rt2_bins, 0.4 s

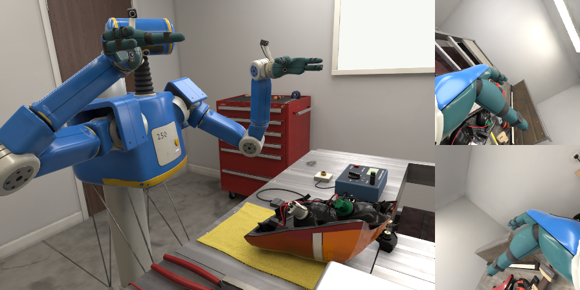R 420 -452 535, 99 -14 4, -14 -99 -2, 96, tips 15 -12 123, 21 106 124, 4 106 125. L 580 29 478, 23 -97 9, -97 -22 12, 96, tips 15 12 123, 21 -106 124, 4 -106 125. Base. Camera 699 -874 489, -38 88 -27, 92 38 -6

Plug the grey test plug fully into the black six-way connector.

0 128 129 128 128 128 128 0 128 128 128 128 128 128 128 128 128 128 129 128 128 128 128 0 128 128 128 128 128 128 128 128 128 150 102 128
